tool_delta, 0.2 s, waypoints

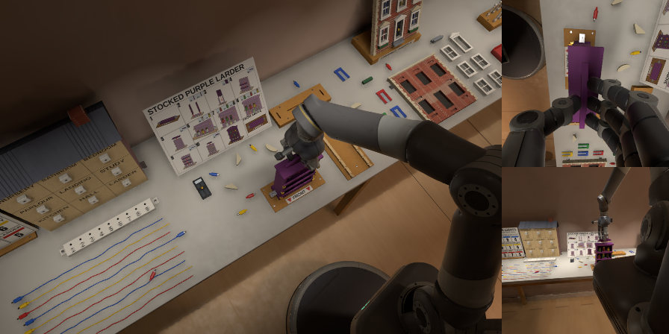R 157 1028 471, 2 100 9, -52 -7 85, 4, tips 0 -17 175, 30 10 178, 0 10 178, -30 10 178. Base. Camera 1300, 0 92 39, 100 0 0

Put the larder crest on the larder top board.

R500500506500500500496t500512495i500493497m500494498r500493497 B500500500
